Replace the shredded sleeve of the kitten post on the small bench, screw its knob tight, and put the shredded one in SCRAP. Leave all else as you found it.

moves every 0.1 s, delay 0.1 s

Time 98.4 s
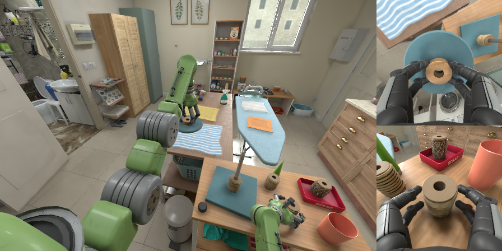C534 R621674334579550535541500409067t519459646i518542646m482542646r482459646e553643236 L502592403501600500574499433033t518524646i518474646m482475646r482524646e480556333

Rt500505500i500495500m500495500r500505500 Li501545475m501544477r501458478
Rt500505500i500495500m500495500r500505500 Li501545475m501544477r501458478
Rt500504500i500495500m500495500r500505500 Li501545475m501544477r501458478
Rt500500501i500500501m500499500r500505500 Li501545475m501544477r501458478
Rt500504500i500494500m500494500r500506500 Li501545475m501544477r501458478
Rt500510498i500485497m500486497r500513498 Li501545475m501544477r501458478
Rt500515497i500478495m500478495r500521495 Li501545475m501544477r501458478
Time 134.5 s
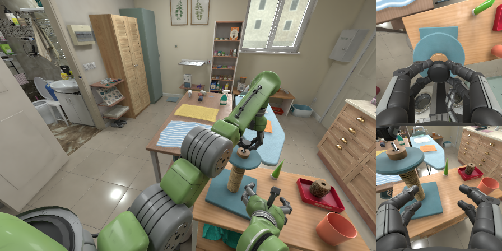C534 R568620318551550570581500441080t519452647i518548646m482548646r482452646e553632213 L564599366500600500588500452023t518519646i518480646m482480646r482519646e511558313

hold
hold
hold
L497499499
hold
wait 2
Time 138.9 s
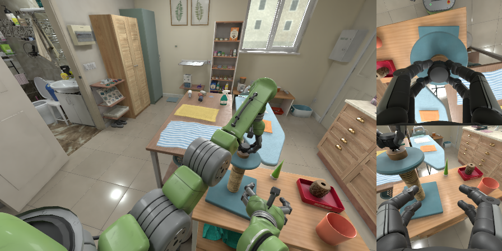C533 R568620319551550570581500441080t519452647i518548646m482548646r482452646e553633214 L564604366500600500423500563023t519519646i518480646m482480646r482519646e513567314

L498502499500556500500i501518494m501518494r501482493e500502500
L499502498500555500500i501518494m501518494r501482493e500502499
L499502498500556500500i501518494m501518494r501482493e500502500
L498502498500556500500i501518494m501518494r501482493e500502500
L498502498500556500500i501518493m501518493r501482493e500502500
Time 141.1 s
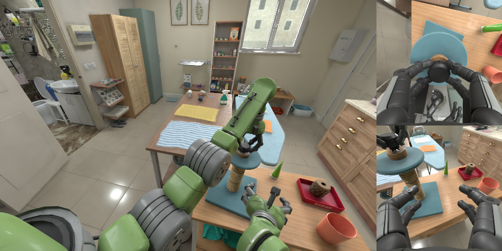C533 R568620319551550570581500441080t519452647i518548646m482548646r482452646e553633214 L564604366500600500599500489023t519519646i518480646m482480646r482519646e513569315

L498502499500496500500t500501500i500499500m500499500r500501500
L498502499500495500500t500501500i500499500m500499500r500501500
L498502499500493500500t500502500i500498500m500498500r500502500
L498502499500491500500t500505500i500495500m500495500r500504500
L498502499500481500500t500508500i500492501m500492501r500507501
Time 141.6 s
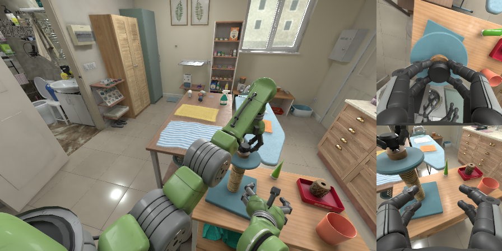C533 R568620319551550570581500441080t519452647i518548646m482548646r482452646e553633214 L564604366500600500600500497027t519522647i518478646m482478646r482522646e513569314

L498500499500470500500t500506500i500491501r500508501
L498498498500460500500t500502500i500496501m500497501r500505501
L498498498500452500500i500500501r500501500
L499498498500449499500i500501500e499493499
L499498499500449499500i500501500e500499501
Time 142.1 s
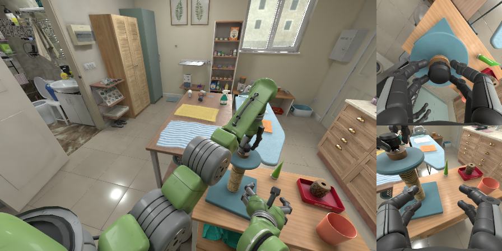C534 R568620318551550570581500441080t519452647i518548646m482548646r482452646e553633214 L563604366499600500584501555042t519528647i518470647m482471647r482529647e512565313

L498499499500449500500e500499501
L498499499500449500500e500499501
L499499499500449500500e500499500
L498499499500448500500e500499501
L498498499500448500500e500500501
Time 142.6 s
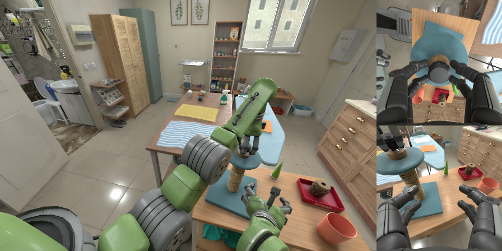C534 R568620318551550570581500441080t519452647i518548646m482548646r482452646e553633214 L564604366500600500503500600041t519528647i518471647m482471647r482529647e512564313

L498499498500449500500e501501501
L498499499500449500500e500499501
L499499499500449500500e500500501
L498499499500448500500e501501501
L498499498500449500500e500500500
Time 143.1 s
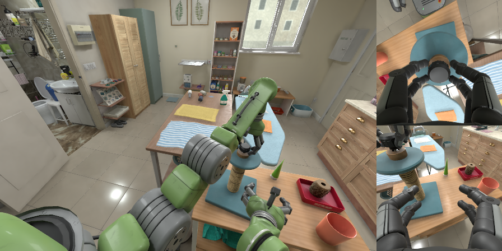C533 R568620318551550570581500441080t519452647i518548646m482548646r482452646e553633214 L564604366500600500419500559041t519528647i518471647m482471647r482529647e512564313

L498499499500449500500e500500501
L499499499500448500500e500500501
L499499499500448499500e500499500
L498499498500449499500e499500500
L498500499500449500500e500501501
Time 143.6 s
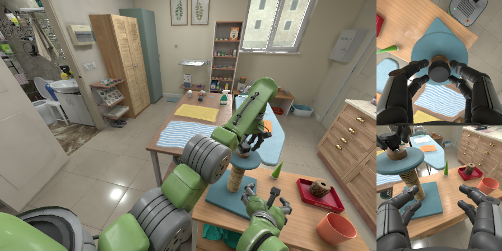C534 R568620318551550570581500441080t519452647i518548646m482548646r482452646e553633214 L564604366500600500406500466041t519528647i518471647m482471647r482529647e512564313

L498500499500449500500e501501501
L498499499500449500500e501501501
L498499499500448500500e500500500
L499499499500448500500e500500500
L498499498500448500500e501501500
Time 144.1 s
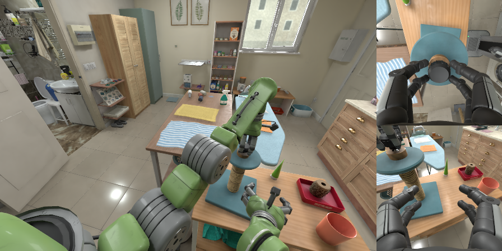C534 R568620318551550570581500441080t519452647i518548646m482548646r482452646e553633214 L564604366500600500474500403041t519528647i518471647m482471647r482529647e512564313

L498499498501449500500e500501500
L498499499501449500500e500500500
L499500499500449500500
L499499499500450499500e499495500
L498499499500466500500
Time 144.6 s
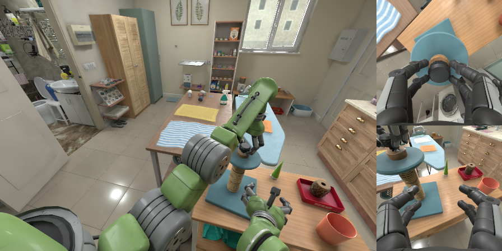C533 R568620318551550570581500441080t519452647i518548646m482548646r482452646e553633214 L564604366500600500565500424041t519528647i518471647m482471647r482529647e511563313

L498499499500487500500
hold
L498500498
hold
hold
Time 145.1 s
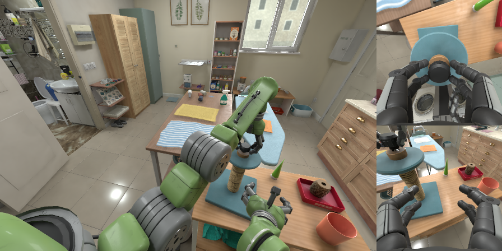C534 R568619318551550570581500441080t519452647i518548646m482548646r482452646e553632214 L564603366500600500585500448041t519528647i518471647m482471647r482529647e511562313

L498499499500502500500t500498500i500502500m500503500r500498500
L498499499500504500500t500495500i500506500m500506500r500495500
L498499499500504500500t500495500r500495500
L498500499500505500500t500495500i500506500m500506500r500495500
L499499499500507500500t500495500i500506500m500506500r500495500
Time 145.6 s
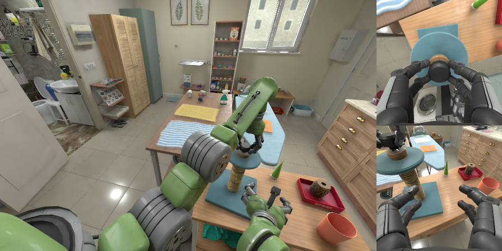C534 R568619318551550570581500441080t519452647i518548646m482548646r482452646e553632214 L564603366500600500582500443031t519523647i518476647m482476647r482524647e511562313

Re500499501 L499499499500510500500t500499500i500506500m500506500r500495500e502507502
L498499498500520499500t500501500i500501500m500501500r500498500
L498500498500532499500t500487495i500518493m500519492r500482493
L499500499500543500500t500476490i500532484m500533483r500468485
L499499499500549500500t499470485i500540476m500540476r500461477
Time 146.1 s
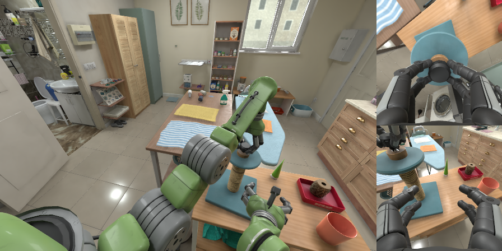C534 R568619318551550570581500441080t519452647i518548646m482548646r482452646e553632214 L564603366500600500560500420025t519521646i518480647m482480647r482521647e512565313

L499498498500551500500t499470485i500541476m500541476r500459477
L499498498501552500500t499469484i500543473m500543473r500458474e500500500
L498498498500552500500
L498498498500552500500e500498501
L498498498500552500500t498471484
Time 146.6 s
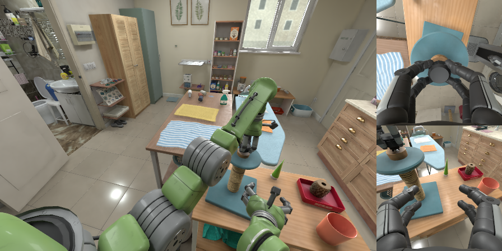C534 R568619318551550570581500441080t519452647i518548646m482548646r482452646e553632213 L564604366500600500470500405020t520518645i518481646m482482646r482519645e512567314

L498498498500552500500e501498501
L498498498500552500500e500497501
L498498498500551500500e500498501
L498498498500552500500
L498498498500552500500e501501501
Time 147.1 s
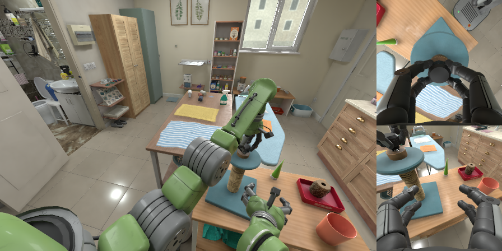C534 R568620318551550570581500441080t519452647i518548646m482548646r482452646e553632213 L564604366500600500404500472020t520518645i518482646m482482646r482519645e512567314

L498498498500552500500e500498500
L498498498500552500500e500498500
L498498498500552500500e500500501
L498498499500552500500e500500501
L498498499500552500500e500499500
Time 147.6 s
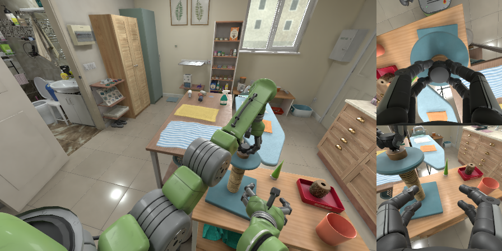C534 R568620318551550570581500441080t519452647i518548646m482548646r482452646e553632213 L564605366500600499423500564020t520518645i518482646m482482646r482519645e512568314

L497498499500552500500e499499500
L498498499500552500500e499500500
L498498499500553500500e499500500
L498498499500552499500e499500500
L498498499500552499500e499500500
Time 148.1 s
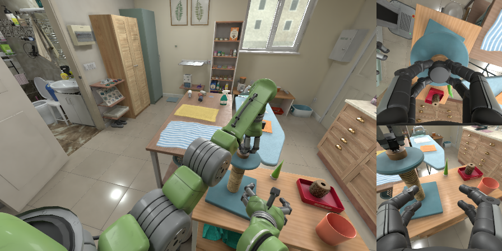C533 R568620318551550570581500441080t519452647i518548646m482548646r482452646e553632213 L564605366499600500510500599020t520518645i518482646m482482646r482519645e512568314

L498498499501552500500e500500500
L498498499501552500500e500499500
L498498499500552500500
L498498499500552500500e501502502
L498498499500552500500
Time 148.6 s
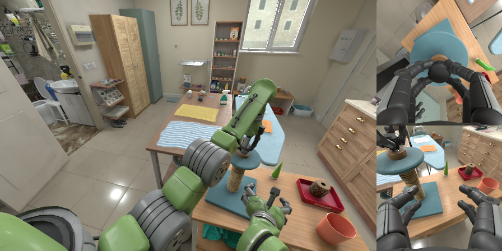C533 R568620318551550570581500441080t519452647i518548646m482548646r482452646e553632213 L564605366500600500588500547020t520518645i518481646m482482646r482519645e512568314

L498498499500549500500
L498498499500530500500i501543472m501542473r501458474
L499498499500510500500i501543472m501542473r501458474
Li501543473m501542473r501458474
L498498499500500499500i501543473m501542473r501458474
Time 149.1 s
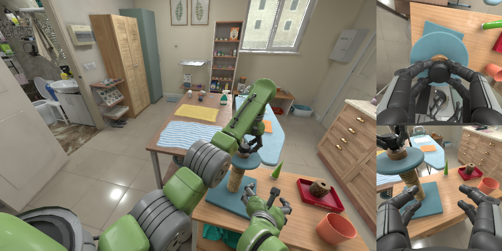C533 R568620318551550570581500441080t519452647i518548646m482548646r482452646e553632213 L564605366499600500599501483020t520518645i518482646m482482646r482519645e513570314

Li501543473m501542473r501458474
Li501543473m501542474r501458474
Lt498477489i501534482m501534482r501467483
L499498499500498500500t499492497i500513496m500513496r500488496
L499498499500496500500t500501500i500500501m500500501r500500501
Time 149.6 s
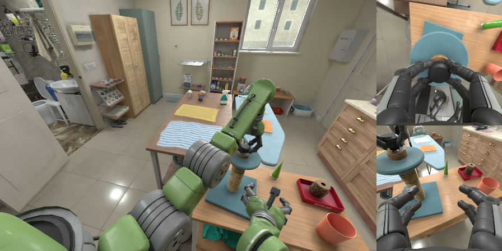C533 R568620319551550570581500441080t519452647i518548646m482548646r482452646e553632213 L564605366500600500599500483020t520518645i518481646m482482646r482519646e513570314

L498498499500495500500t500501500i500499500m500499500r500501500
L498499499500495500500t500501499i500499499r500501499
L499500499500493500500t500501499i500499499m500499499r500501499
L499499499500489500500t500505500i500494500m500494500r500505500
L498499499500479500500t499508501i500492500m500492500r500508501
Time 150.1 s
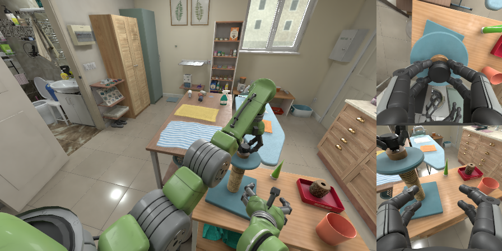C533 R568620319551550570581500441080t519452647i518548646m482548646r482452646e553632213 L564605366500600500600500492027t520521645i518479646m482479647r482521646e513569314

L498499499500468500500t499506501i500492500m500492499
L498500498500458500500i500496500m500496500r500503500
L498499498500452500500i500499500m500499500
L498499498501449500500i500501500e499494499
L498499499501448500500m500501500e500499500
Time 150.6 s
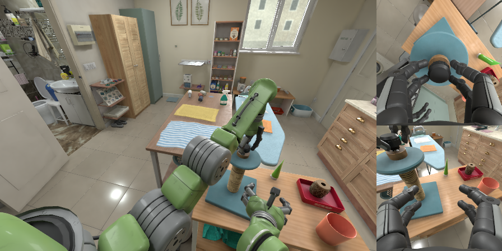C534 R568620318551550570581500441080t519452647i518548646m482548646r482452646e553632213 L564605366500600500584501554042t519528646i518471646m482471646r482528646e512565313

L499500499500448500500e501502501
L499499499500449499500e501501502
L498499499500449500500e500500501
L498499499500448500500e500499501
L498499499500448500500e500500501
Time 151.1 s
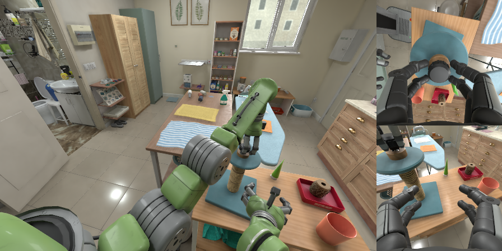C534 R568620318551550570581500441080t519452647i518548646m482548646r482452646e553632213 L564604366500600500503500600041t519528646i518471646m482471646r482528646e512565313

L498499498500448500500e500500501
L498499499500448500500e500501501
L499499499500448499500
L498499499500448499500e499498500
L498499499500448500500e501502501
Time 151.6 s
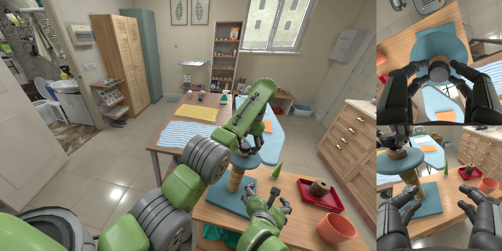C533 R568620318551550570581500441080t519452647i518548646m482548646r482452646e553632213 L564604366500600500418500558041t519528646i518471646m482471646r482528646e512564313

L498500499500448500500e501502502
L499499498500449500500e500500501
L498500498500448500500e500500501
L498499498500448500500e500501501
L498499499500448500500e500501501
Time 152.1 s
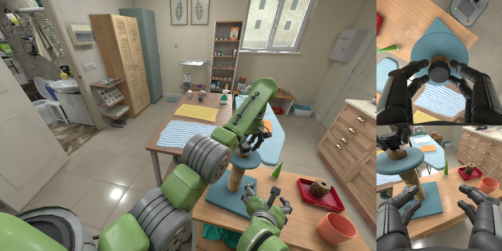C534 R568619318551550570581500441080t519452647i518548646m482548646r482452646e553632214 L564604366500600500406500465041t519528646i518471646m482471646r482528646e512564313

L498499499500448500500e500500501
L498499499500448499500e500499501
L499500499500448499500e500500500
L498500499500448500500e501501501
L498499498500448500500e501501501
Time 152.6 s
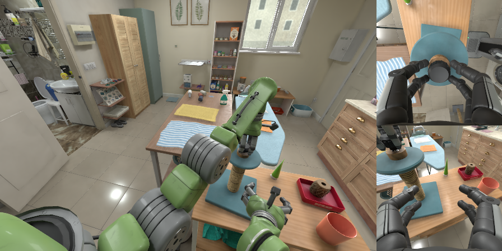C534 R568619318551550570581500441080t519452647i518548646m482548646r482452646e553632214 L564604366500600500477500403041t519528646i518471646m482471646r482528646e511564313

L499499498500448500500e501500500
L499499499500448500500e500498500
L498499499501448500500e500498500
L498500499501451500500
L498500499500470500500e500496500
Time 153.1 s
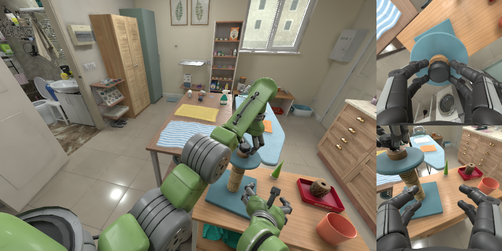C533 R568620318551550570581500441080t519452647i518548646m482548646r482452646e553632214 L564604366500600500568500427041t519528646i518471646m482471646r482528646e511563313

L498498499500490500500
hold
hold
L499499499500502500500t500498500i500502500m500502500r500498500
L499499498500504499500t500495500i500505500m500505500r500496500
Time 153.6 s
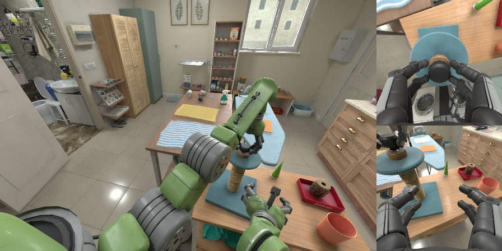C534 R568620318551550570581500441080t519452647i518548646m482548646r482452646e553632214 L564604366500600500585500447041t519528646i518471646m482471646r482528646e511562313

L498499498500505499500r500496500
L498500499500505500500t500495500i500504500m500505500r500496500
L498499499500506500500t500496500i500504500m500505500r500496500
L498499499500510500500t500495500i500504500m500505500r500496500
L498500499500521500500t500501500i500504500m500499500r500496500
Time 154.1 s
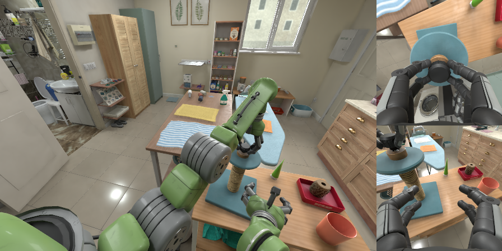C533 R568620318551550570581500441080t519452647i518548646m482548646r482452646e553632214 L564604366500600500580500440029t519522647i518477646m482477647r482523646e511563313

L498499499500532500500t499499500i500501500m500501500r500499500
Re500499501 L498500499500542500500t499487495i500517494m500519493r500483494e503512504
L498500499500549500500t500474488i500534483m500536482r500466483
L498499499500551500500t500467482i500544473m500545472r500456473e501505502
L498499499500552500500i500542474m500543474e500499501
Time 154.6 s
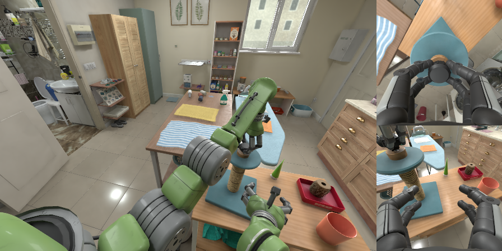C534 R568619318551550570581500441080t519452647i518548646m482548646r482452646e553632213 L564604366500600500528500404023t519520646i518481646m482481646r482520646e512567314

L499498498500552500500t499470484r500458474
L499498498500552500500e501500501
L498498498500552500500e500498501
L498498498500552500500e500498501
L498498498500552500500e500498501
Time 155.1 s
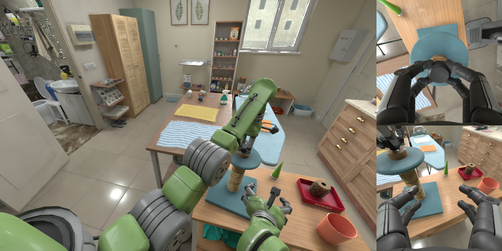C534 R568620318551550570581500441080t519452647i518548646m482548646r482452646e553632213 L564605366500600500436500423021t520518645i518481645m482482645r482519645e512567314

L498498498500552500500
L498498498500552500500e501500502
Re499503502 L498498498500552500500e500497501
L498498498500552500500
L498498498500552500500e500499501
